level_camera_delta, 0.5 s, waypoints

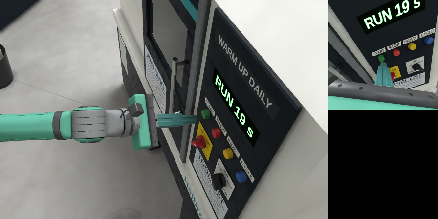R 88 639 494, 88 34 33, 14 47 -87, 0. Camera 1771, 2 77 64, 100 -3 0

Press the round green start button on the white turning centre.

R484500494500500500501
